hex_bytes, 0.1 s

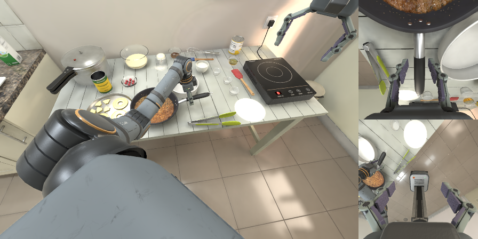R 328 218 371, 0 100 0, 77 0 -64, 106. L 62 596 543, 20 98 3, -16 0 99, 50. Camera 656, 0 83 56, 100 0 0

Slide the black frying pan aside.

8008008008008008000018018038068147FE7FEE77
